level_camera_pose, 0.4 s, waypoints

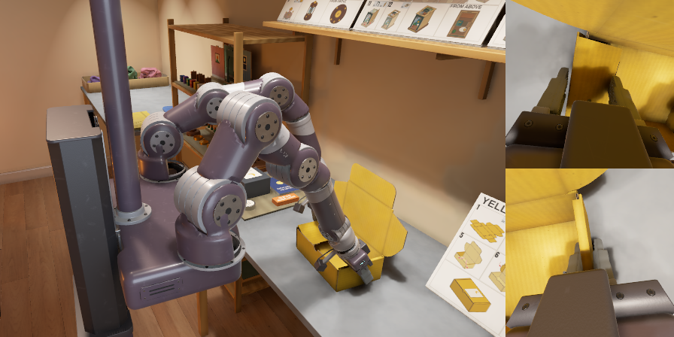R 329 730 919, 50 84 18, 40 -4 -92, 14. L 243 694 1106, 21 97 9, 41 -1 -91, 60. Base. Camera 756, 1 40 92, 100 -2 0
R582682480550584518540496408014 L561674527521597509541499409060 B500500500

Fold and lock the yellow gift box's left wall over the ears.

R582684480552584515539493408007 L561675528522597510541500409060
